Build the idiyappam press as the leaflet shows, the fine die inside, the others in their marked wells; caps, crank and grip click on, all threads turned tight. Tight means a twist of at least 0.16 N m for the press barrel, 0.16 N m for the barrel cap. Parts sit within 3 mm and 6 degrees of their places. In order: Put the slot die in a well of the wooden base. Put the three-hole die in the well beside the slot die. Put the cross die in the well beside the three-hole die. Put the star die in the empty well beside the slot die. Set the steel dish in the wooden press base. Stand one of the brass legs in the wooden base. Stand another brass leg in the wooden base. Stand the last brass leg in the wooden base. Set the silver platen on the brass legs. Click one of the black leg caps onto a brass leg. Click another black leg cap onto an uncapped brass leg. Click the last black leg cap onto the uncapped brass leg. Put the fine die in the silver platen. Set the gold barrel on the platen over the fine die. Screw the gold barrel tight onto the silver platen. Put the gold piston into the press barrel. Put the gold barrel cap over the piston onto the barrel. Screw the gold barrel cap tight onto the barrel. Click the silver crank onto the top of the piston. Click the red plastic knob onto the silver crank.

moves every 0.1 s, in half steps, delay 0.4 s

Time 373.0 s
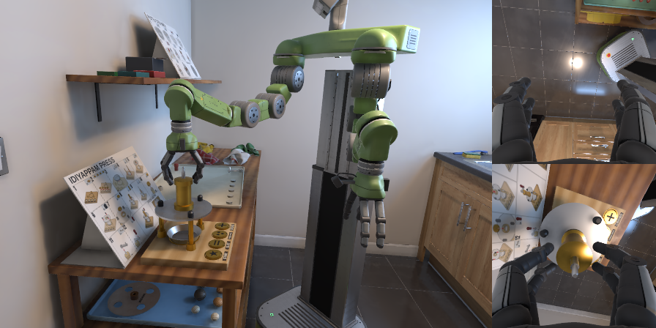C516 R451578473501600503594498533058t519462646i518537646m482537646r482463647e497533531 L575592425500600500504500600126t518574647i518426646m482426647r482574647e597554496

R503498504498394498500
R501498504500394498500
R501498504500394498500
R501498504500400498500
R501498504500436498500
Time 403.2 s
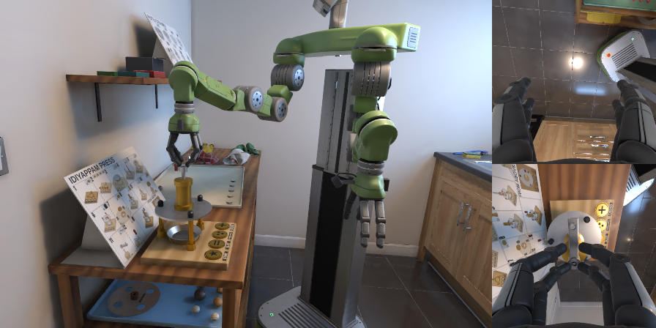C516 R452566478499600500600501493012t518485644i518513644m482513647r482487647e500519537 L575592425500600500504500600126t518574647i518426646m482426647r482574647e597554495

Rt500506496i500489494m500468481r500532481
Rt501500500i500498500m500477488r500524488
R501502504t500494503i500507504m500486494r500514494
R501510504t500489505i500514507m500494498r500506498
R503518504
R503526504t500510495i500487493m500473486r500527486
R501532504t500529482i500462472m500456468r500545467
R501540504t500537474i500454458m500448453r500553452
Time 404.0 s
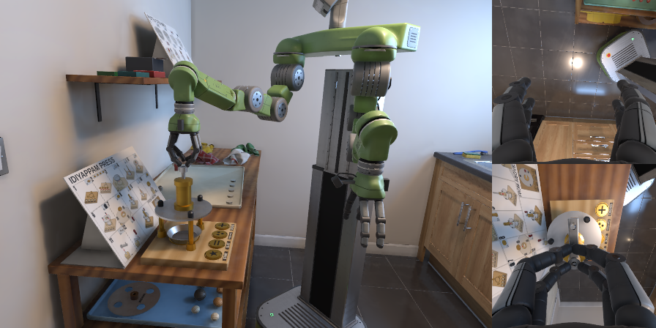C516 R452566478499600500600501493000t518491641i518504640m482513647r482487647e500519537 L575592425500600500504500600126t518574647i518426646m482426647r482574647e597554495

R501542504t500525483i500468472m500450457r500552456
R501542504t500518488i500475481m500455466r500547465
Rt501512493i500482489m500461475r500541474
Rt501506497i500490495m500469483r500533482
Rt501500500i500498500m500477489r500525488
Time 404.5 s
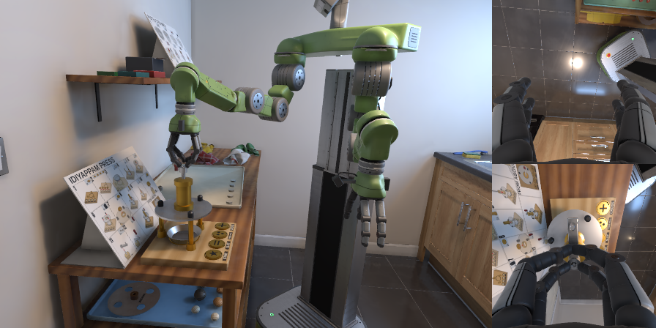C516 R452566478498600497600502493000t518493639i518503639m482513646r482486647e500521537 L576592426500600500504500600126t518574647i518426646m482426647r482574647e596554495

Rt500493503i500507504m500487495r500515494
Rt500489504i500514506m500494498r500507498
Rm500494499
Rt500508496i500490494m500476489r500526488
Rt500528484i500464474m500458472r500544471
Rt500537475i500454459m500448456r500553455
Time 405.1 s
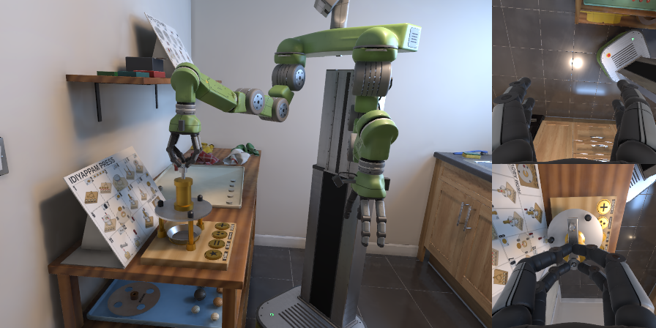C516 R452566478498600497600502493000t519491641i518504640m482513646r482486646e500522537 L576592426500600500504500600126t518574647i518426646m482426647r482574647e596554495

Rt500525483i500467473m500449459r500552458
Rt500519488i500475482m500454468r500547467
Rt500512492i500482489m500460476r500541475
R501530504t500509494i500486492m500464480r500537479
R501506504t500495500i500502501m500480491r500521490
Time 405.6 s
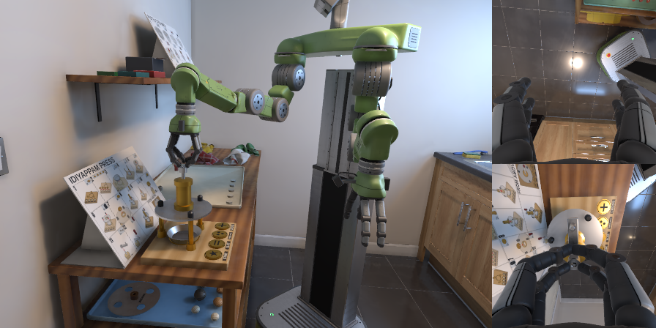C516 R452567478498600497600502493000t519493639i518503638m482513645r482486645e500522537 L576592426500600500504500600126t518574647i518426646m482426647r482574647e596554495

R501490504t500477505i500525508m500506500r500495499
R500486502t500468506i500537509m500519501r500482501
R503480506t500474505i500532507m500522501r500479501
R508472513t500488502i500517502m500518501r500483501
R506468529t500499501i500504500m500507500r500493500
R506476552t500502501m500501500r500499500
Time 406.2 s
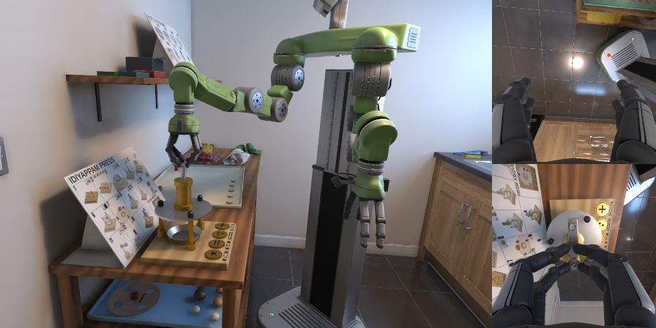C516 R451566478499600500600500493016t519481643i518513643m482514645r482486645e500520537 L575592425501600500504500600126t518574647i518426646m482426647r482574647e596554495

R503490574t500503500i500498499
R502506595
R502516607t500502500i500498500
R504524611
R506530608502500498500t500502500i500499500e526538565
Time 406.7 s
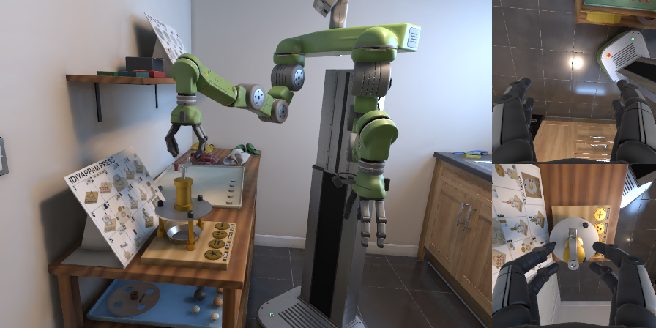C516 R453560485499600499600501493057t519463647i518537647m482533646r482467646e501517540 L575592425500600500504500600126t518574647i518426646m482426647r482574647e597554495

R507536602
R505536588i500499500
R502530566i500499500
R503524544i500498500
R501514522i500499500
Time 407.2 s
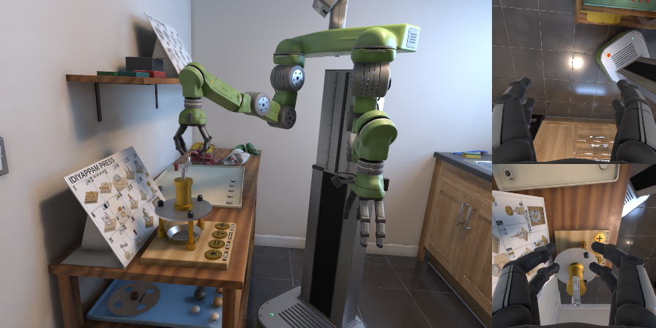C516 R453565512499600499600501493052t519466646i518534647m482533646r482467646e509525559 L575592426500600500504500600126t518574647i518426646m482426647r482574647e596554495

Ri500499500
hold
hold
R502498502
hold
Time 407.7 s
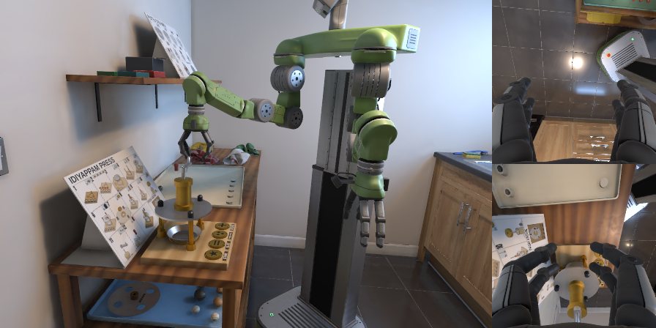C516 R454571524500600500600500493050t519467646i518533647m482533646r482467646e513532568 L575592426500600500504500600126t518574647i518426646m482426647r482574647e596554495

R502498502
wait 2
B499499502
B495496511
B488490525
B482483541
R505496509 B476478553
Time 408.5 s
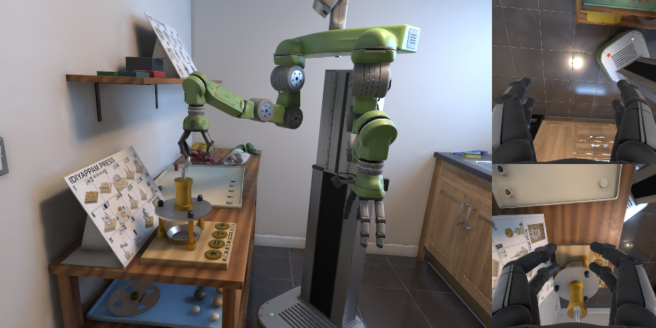C516 R454571524500600500600500493050t519467646i518533647m482533646r482467646e513532567 L575592426500600500504500600126t518574647i518426646m482426647r482574647e596554495

B472473564
B468470570
B467468575
B467468575
B469470572
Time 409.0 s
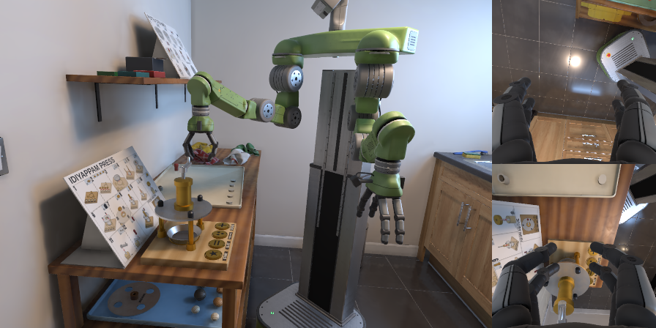C516 R460571518500600500600500504050t519467646i518533647m482533646r482467646e515531569 L592592433500600500493500600126t518574647i518426646m482426647r482574647e605554506

B471473566
B475477557
B480481545
B487487530
B493494515
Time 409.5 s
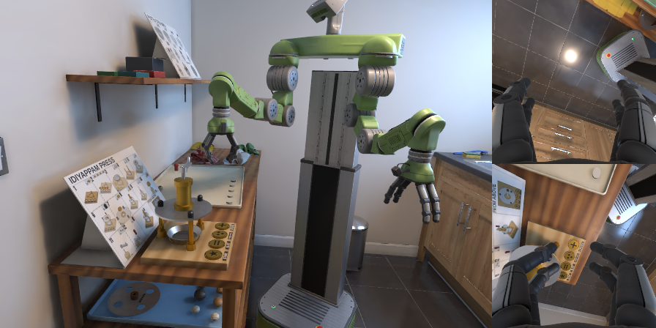C516 R479571510500600500595500530050t519467646i518533647m482533646r482467646e518532572 L628592463500600500467500594126t518574647i518426646m482426647r482574647e622554535

hold
hold
hold
hold
hold
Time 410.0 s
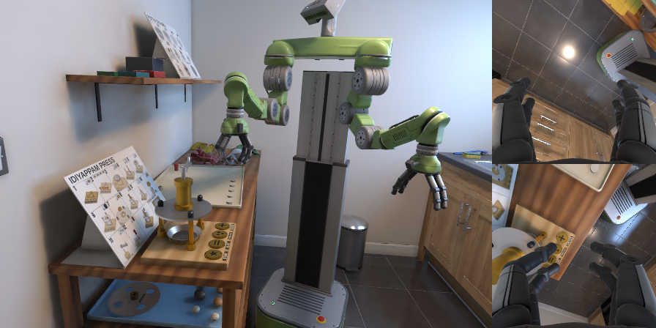C516 R489571508500600500590500543050t519467646i518533647m482533646r482467646e520532574 L643591482500600500454500589126t518574647i518426646m482426647r482574647e628554552

hold
hold
hold
hold
hold
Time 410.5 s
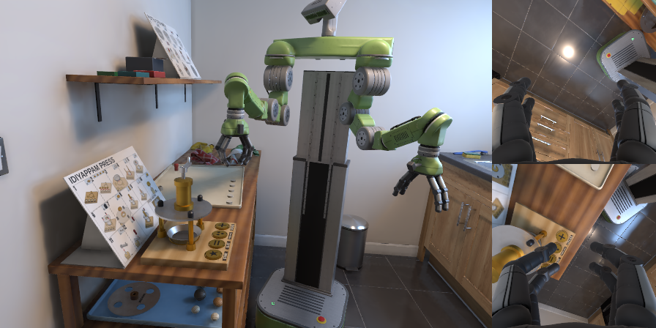C516 R490571506500600500590500543050t519467646i518533647m482533646r482467646e520532574 L644592481500600500454500589126t518574647i518426646m482426647r482574647e628554552

R501500503 L501500503
R500508504e500510500 L500508504e500510500
R500522504e499524497 L500522504e501524498
R500538504e499538497 L499538502e501538498
R499550502e499548497 L500548500e501548498
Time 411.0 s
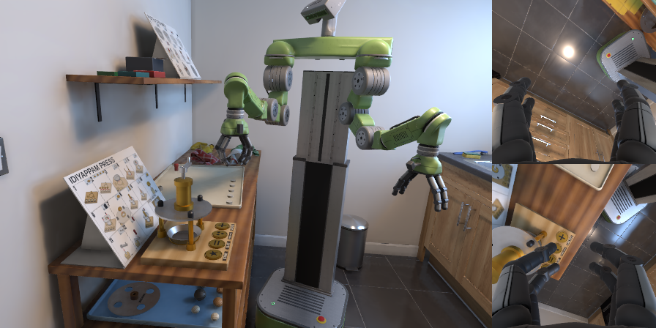C516 R490571507500600500590500543050t519467646i518533647m482533646r482467646e520532574 L643592481500600500454500589126t518574647i518426646m482426647r482574647e628554552

R500556500e500554500 L500556500e500554500
R500552500e500552500 L499552502e500552500
R501546503e500548500 L501546503e500548500
R500542504e498544499 L500542504e500544500
R500542504e499544497 L500542504e501542498
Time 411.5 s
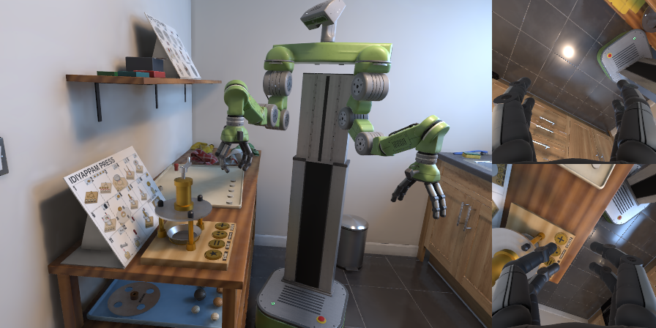C516 R490579507500600500590500543050t519467646i518533647m482533646r482467646e520539574 L643600481500600500454500589126t518574647i518426646m482426647r482574647e628562552

R501540503e499544497 L499540502e501542498
R499542502e499544497 L499542502e501544498
R499540502e499542497 L500540500e501544498
R501534503e499536497 L501534503e501538498
R501518503e499524497 L501518503e500524496
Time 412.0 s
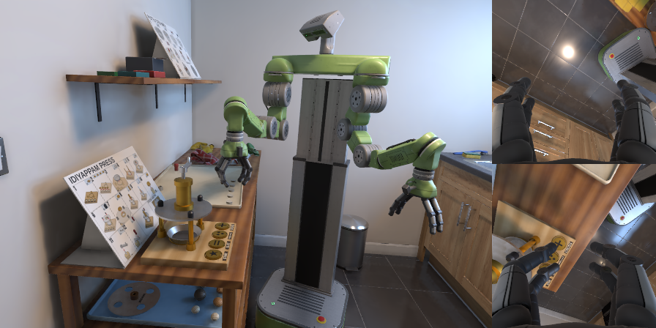C516 R490592507500600500590500543050t519467646i518533647m482533646r482467646e520552574 L644612481500600500454500589126t518574647i518426646m482426647r482574647e628574553

Re499508497 Le501508498
hold
Re499500497 Le499500497
hold
hold
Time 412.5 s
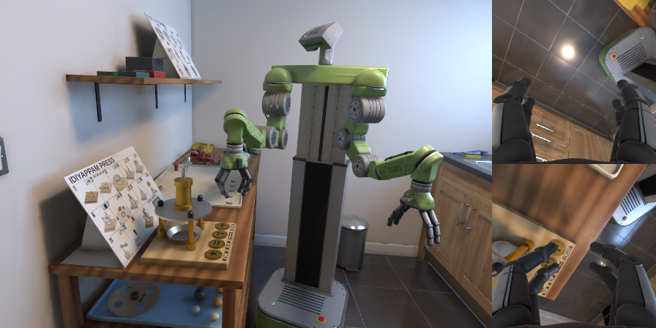C516 R490601507500600500590500543050t519467646i518533647m482533646r482467646e520561574 L644621481500600500454500589126t518574647i518426646m482426647r482574647e628584552

R485500516e496510505
R467500535e491516513
R448506557e488520525
R434508571e485520533
R425512578e484520535
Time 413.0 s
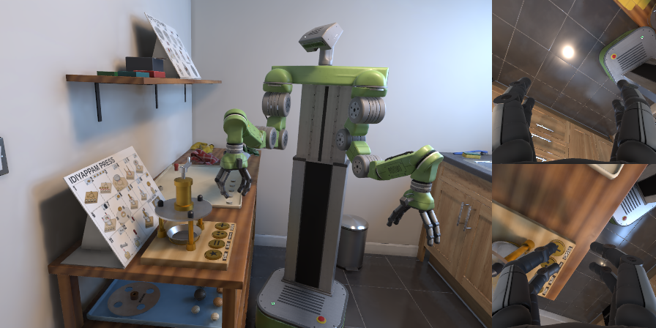C516 R490601507500600500590500543050t519467646i518533647m482533646r482467646e520561574 L644622481500600500454500589126t518574647i518426646m482426647r482574647e628584552

R422514579e483518532
R422516579
R424516580
R424514580
R426516581
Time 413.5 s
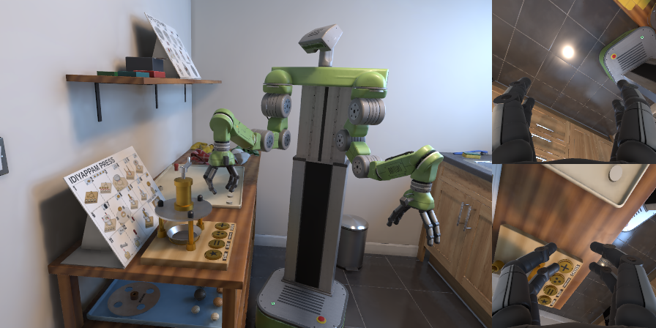C516 R478602519500600499590500543050t519467646i518533647m482533646r482467646e517566581 L644622481500600500454500589126t518574647i518426646m482426647r482574647e628585552

R425514583
R428512586
R437510591
R446510597
R455506600
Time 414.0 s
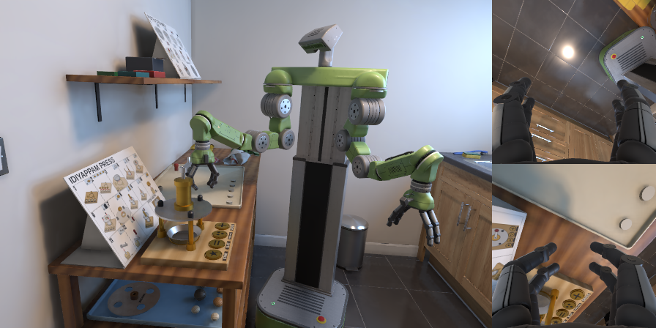C516 R456607542500600500590500543050t519467646i518533647m482533646r482467646e511569589 L644622481500600500454500589126t518574647i518426646m482426647r482574647e628585552

R464502604
R471500609
R473502610
R474502608
R472502607
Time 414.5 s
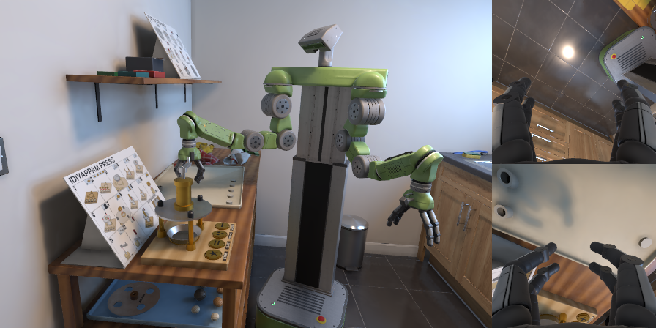C516 R439610566500600499590500543050t519467646i518533647m482533646r482467646e507569596 L643622481500600500454500589126t518574647i518426646m482426647r482574647e628585552

R471502609
R469502608
R469504608
R467504607
R467504607
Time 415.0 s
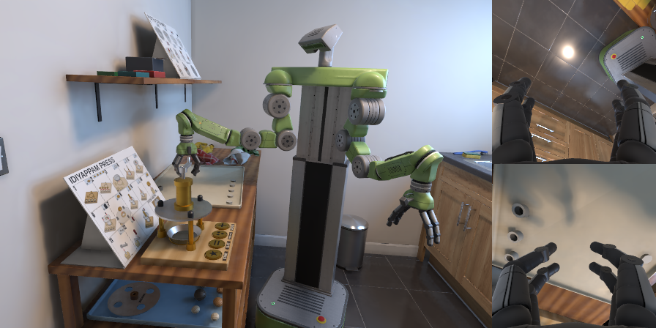C516 R432610594500600499590500543050t519467646i518533647m482533646r482467646e505569604 L643622481500600500454500589126t518574647i518426646m482426647r482574647e628585552

R466504605
R464506604
R462506603
R462506605
R462506605
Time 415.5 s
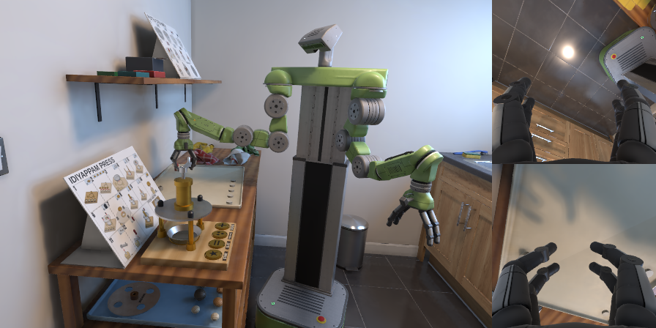C516 R423612622501600499590500543050t519467646i518533647m482533646r482467646e497567613 L643622481500600500454500589126t518574647i518426646m482426647r482574647e628585552

R460508603
R461508601
R461508594
R465506585
R474504561
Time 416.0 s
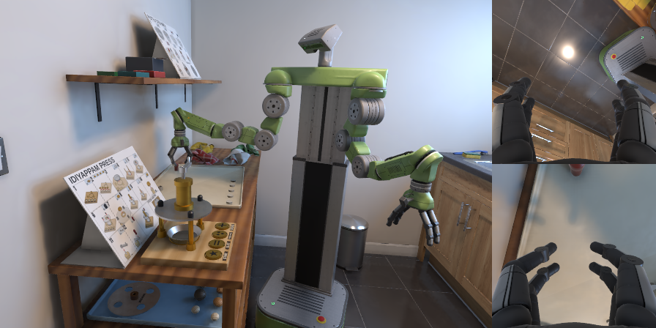C516 R413614649501600499590499543050t519467646i518533647m482533646r482467646e484563626 L643622481500600500454500589126t518574647i518426646m482426647r482574647e628585552

R484504537
R492502514
R499498504
hold
hold
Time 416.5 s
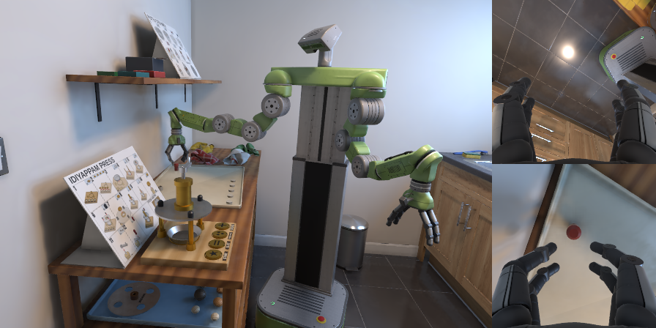C516 R403616673501600499590499543050t519467646i518533647m482533646r482467646e472556639 L643621482500600500454500589126t518574647i518426646m482426647r482574647e628585552

hold
hold
R503500499
hold
hold
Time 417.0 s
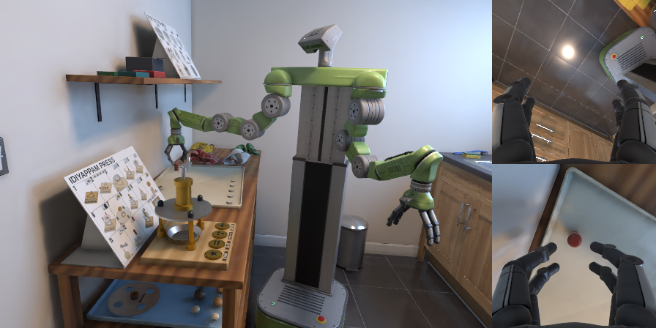C516 R402617674500600500590500543050t519467646i518533647m482533646r482467646e471556640 L643621482500600500454500589126t518574647i518426646m482426647r482574647e628585552

R503498499
R503498499
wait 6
R503514503t500504500i500495500m500495500r500505500
R504530506
R504536506t500504500i500495500m500495500r500505500
R503530503t500504500i500495500m500495500r500505500
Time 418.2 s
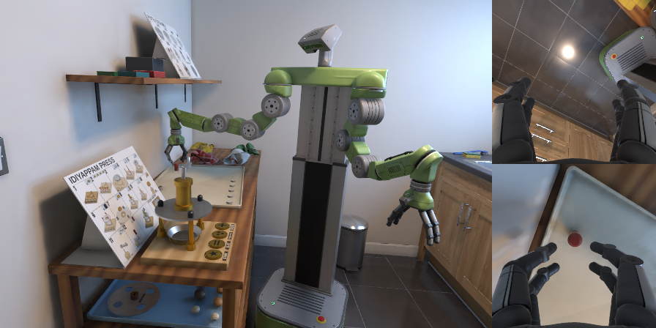C516 R402617674500600500590500543050t519467646i518533647m482533646r482467646e471556640 L643621482500600500454500589126t518574647i518426646m482426647r482574647e628585552

R502518501t500504500i500495500m500495500r500505500
Rt500504500i500495500m500495500r500505500
Rt500504500i500495500m500495500r500505500
Rt500504500i500495500m500495500r500505500
Rt500504500i500495500m500495500r500505500
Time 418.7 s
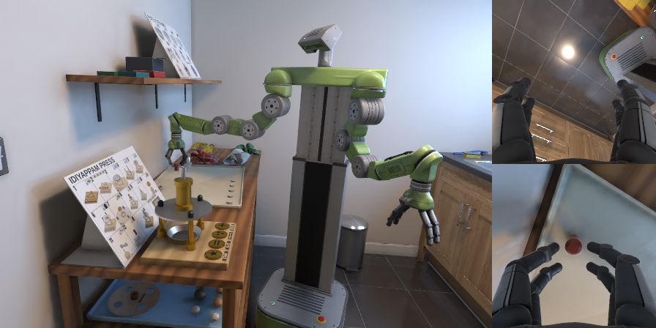C516 R402624675500600500590500543040t519471646i518527647m482527646r482473646e471559641 L643621482500600500454500589126t518574647i518426646m482426647r482574647e628585552

Rt500504500i500495500m500495500r500505500e503518499
Rt500504500i500495500m500495500r500505500e503518499
Rt500499500i500499500m500495500r500505500
Rm500495500r500505500
Rm500495500r500505500
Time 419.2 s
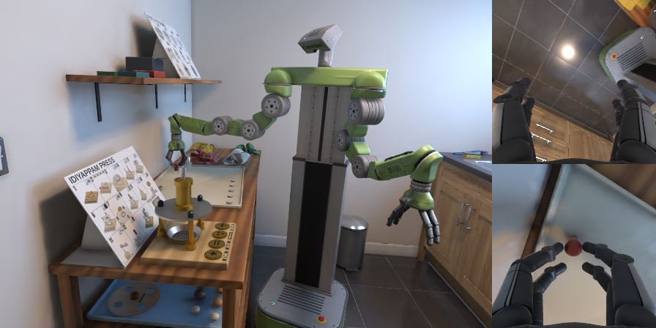C516 R402624675500600500590500543027t519478646i518520647m482520646r482480646e471559640 L643621482500600500454500589126t518574647i518426646m482426647r482574647e628585552

Rm500495500r500505500
Rm500495500r500505500
Rm500495500r500505500
Rm500495500r500505500
Rm500495500r500505500
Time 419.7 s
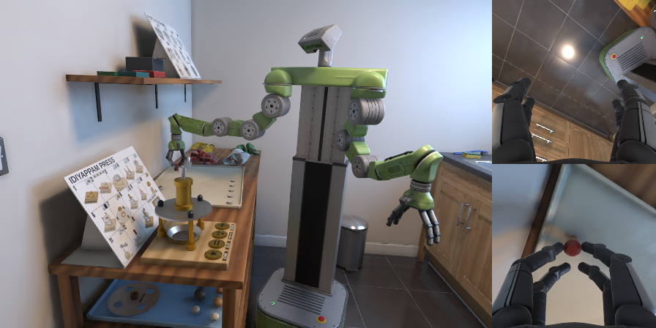C516 R402624675500600500590500543026t519477647i518519647m482514646r482486646e471561640 L643621482500600500454500589126t518574647i518426646m482426647r482574647e628585552

Rt500506498i500490496m500493496r500507496
Rt500512496i500481492m500484491r500516491
Rt499518493i500474488m500478486r500522486
Ri500477490
Ri500477490m500479488r500521488
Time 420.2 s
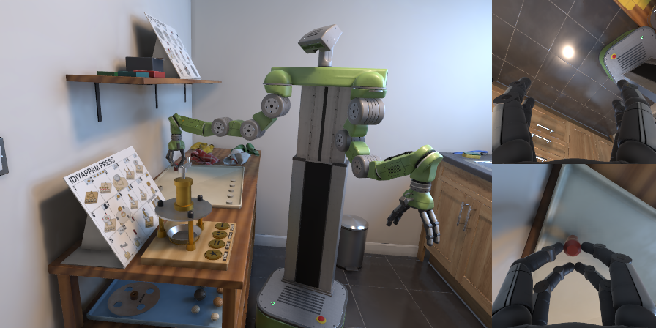C516 R402624675500600500590500543026t519477646i518519647m482507647r482493647e471561640 L643621482500600500454500589126t518574647i518426646m482426647r482574647e628585552

R503494499t500517494
R507484494
R512472485
R528470466
R542474446
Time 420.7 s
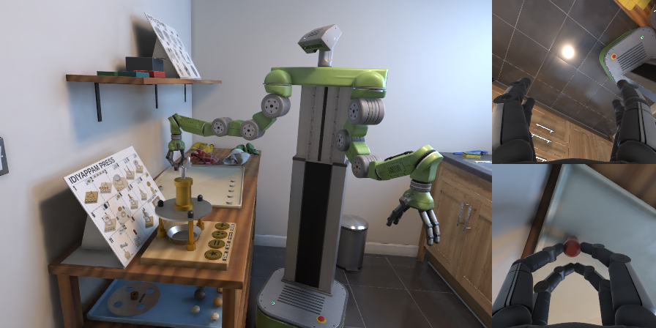C516 R402624675500600500590500543021t518479646i518516646m482505645r482495645e471561640 L643621482500600500454500589126t518574647i518426646m482426647r482574647e628585552

R555480429
R561480419
R565486416
R565488416
R565490416
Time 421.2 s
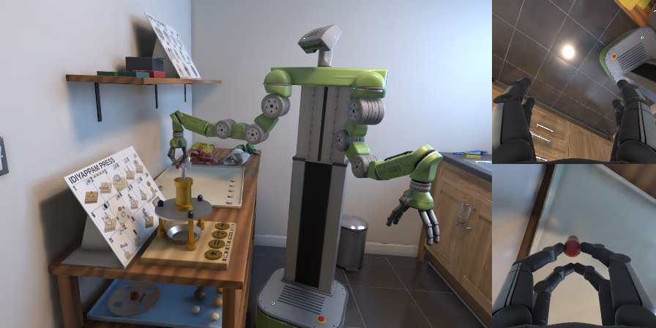C516 R406620670500600500590500543021t518479646i518516646m482505645r482495645e477564636 L643621482501600500454500589126t518574647i518426646m482426647r482574647e628585552

R565492414
R565494414
R567494414
R567494416
R565498416
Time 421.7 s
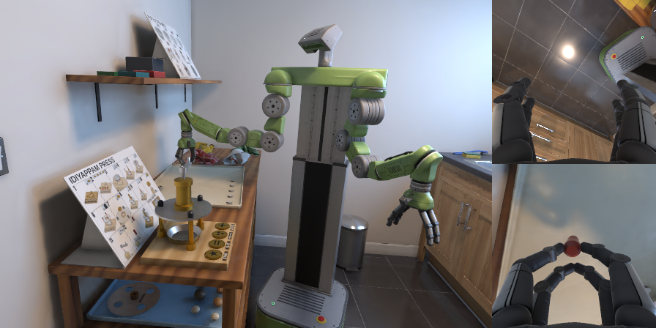C516 R423615647499600501590501543021t518479646i518516646m482505645r482495645e494571622 L643621481501600500454500589126t518574647i518426646m482426647r482574647e628585552

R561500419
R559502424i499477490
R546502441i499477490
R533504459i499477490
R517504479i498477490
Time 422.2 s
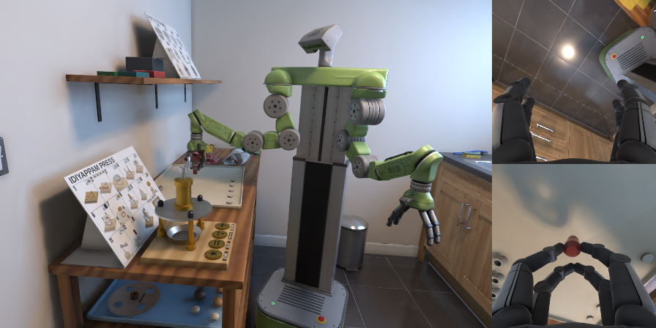C516 R440614625499600501590501543021t518479646i518516646m482505645r482495645e513574612 L643622481501600500454500589126t518574647i518426646m482426647r482574647e628585552

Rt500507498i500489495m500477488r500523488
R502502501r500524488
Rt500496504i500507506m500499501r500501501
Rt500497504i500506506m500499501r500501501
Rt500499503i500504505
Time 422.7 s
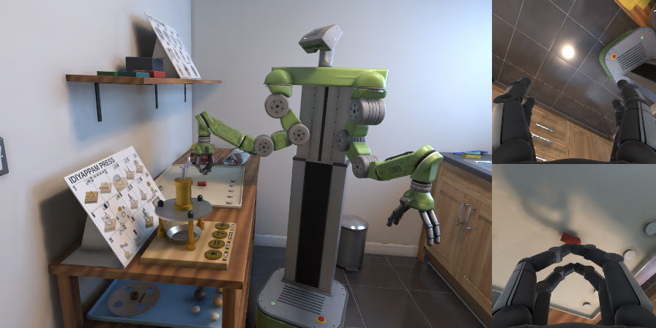C516 R450614611499600500590500543000t518490642i518502640m482505645r482495645e522578609 L644622481500600500454500589126t518574647i518426646m482426647r482574647e628585552

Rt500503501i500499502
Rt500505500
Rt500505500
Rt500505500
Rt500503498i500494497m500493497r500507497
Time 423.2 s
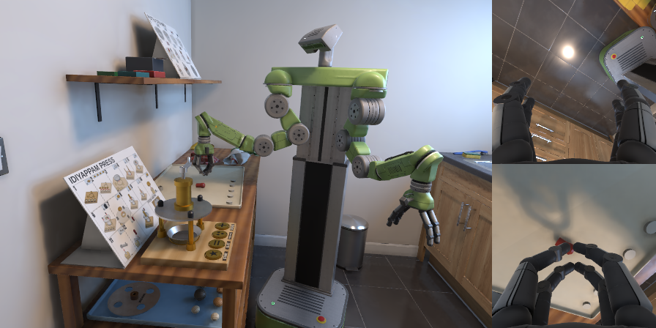C516 R450614611500600500590500543003t518487646i518507646m482507647r482494647e522578609 L643622481500600500454500589126t518574647i518426646m482426647r482574647e628585552

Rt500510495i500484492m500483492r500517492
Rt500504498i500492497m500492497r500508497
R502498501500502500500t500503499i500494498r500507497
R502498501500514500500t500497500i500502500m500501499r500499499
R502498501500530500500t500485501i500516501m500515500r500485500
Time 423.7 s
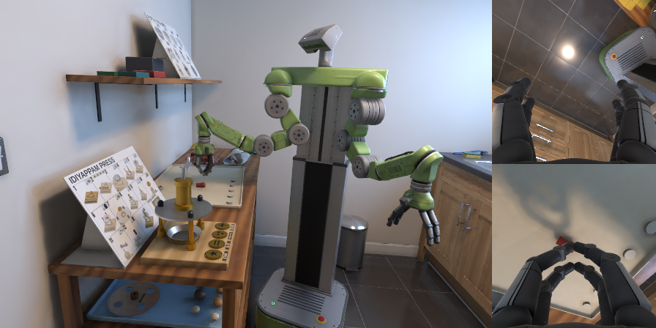C516 R450614611500600500590500543000t518493647i518506647m482507647r482494647e522578609 L643622481500600500454500589126t518574647i518426646m482426647r482574647e628585552

R502496501500538500500t500476500i500527500m500526500r500474500
R503496499500538500500t500478500i500526500m500525500r500474500
R504498500500538500500r500483499
R504500500500540500500m500507499r500493499
R504500500500540500500t500499500
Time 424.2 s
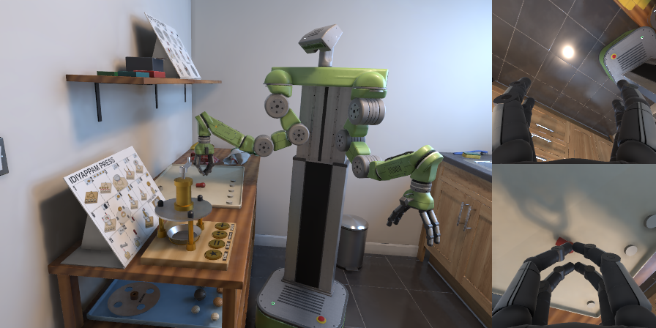C516 R450614611500600500594500534003t518489647i518507647m482508647r482492647e522578609 L643622481500600500454500589126t518574647i518426646m482426647r482574647e628585552

R503500499500540500500
R503500499500538500500
R504500500500538500500
R504500500500538500500
R504500500500540500500
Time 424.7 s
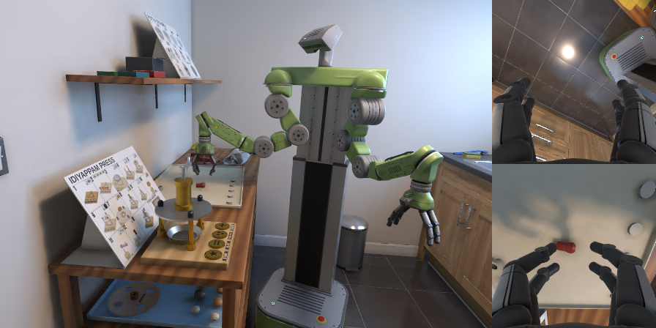C516 R451614610500600500600500502050t518467647i518533647m482533647r482467646e522579609 L643622481500600500454500589126t518574647i518426646m482426647r482574647e628585552

R503500499498540499500
R503500499498538499500
R503500499500538500500
R504500500500538500500
R504502500500540500500
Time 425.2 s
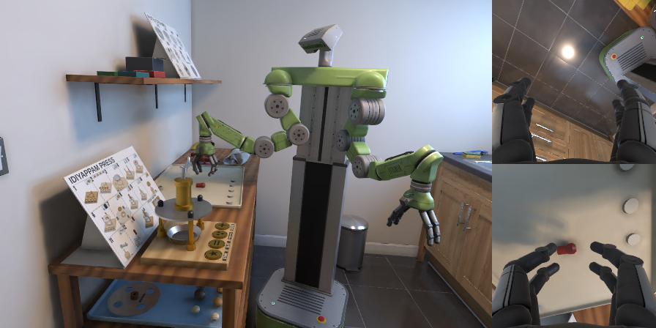C516 R452614610500600501593500463050t518467647i518533647m482533646r482467646e523579608 L643622481500600500454500589126t518574647i518426646m482426647r482574647e628585552

R503502499500540500500
R503502499500538500500
R502500501500538500500
R504502501500538500500
R503502499500538500500
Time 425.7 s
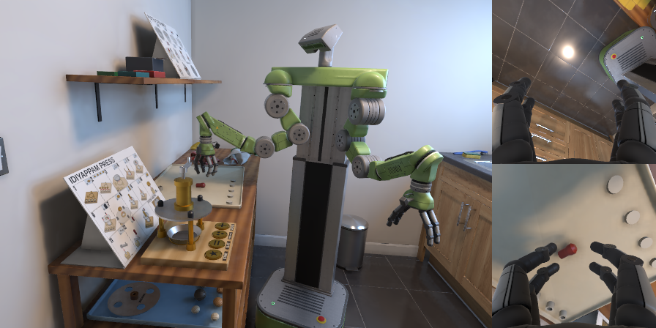C516 R452614609500600500574500433050t518467647i518533647m482533646r482467646e524580608 L643622481500600500454500589126t518574647i518426646m482426647r482574647e628585552

R503502499500540500500
R503500499499540502500
R503502499499538502500
R504502500500538500500
R502502501500538500500
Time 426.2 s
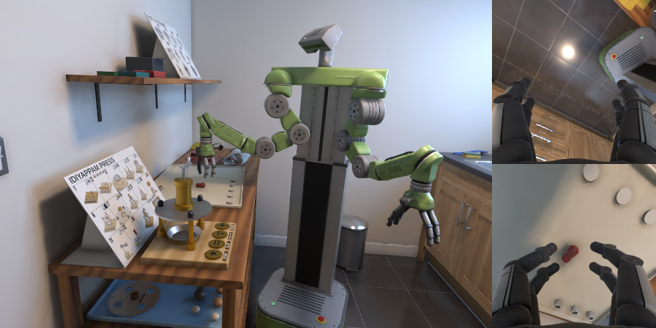C516 R453615609500600500547500411050t518467647i518533647m482533646r482467646e524580608 L643622481500600500454500589126t518574647i518426646m482426647r482574647e628585552

R502502501498538499500
R502504501498540499500
R502502501500538500500
R502502501500524500500
hold
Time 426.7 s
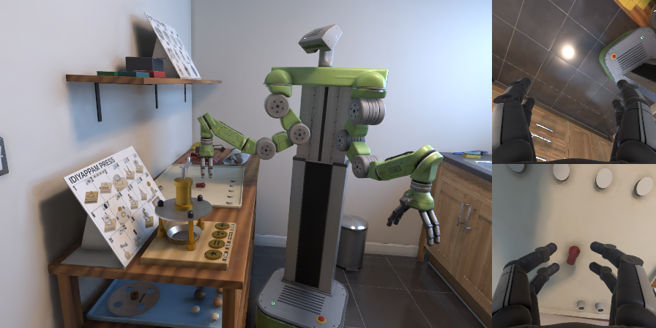C516 R453616608500600500512500401050t518467647i518533647m482533646r482467646e525581608 L643622481500600500454500589126t518574647i518426646m482426647r482574647e628585552

hold
R499498502500500500500
hold
hold
hold
